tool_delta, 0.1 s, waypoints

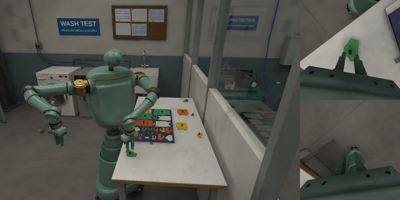R -559 703 958, 0 100 0, -90 0 43, 26. L -126 785 1016, 0 100 0, 77 0 63, 26. Base. Camera 827, 0 39 92, 100 -1 0

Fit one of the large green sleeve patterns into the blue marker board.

R500500499499500500500 L500501504500500501500 B500500500
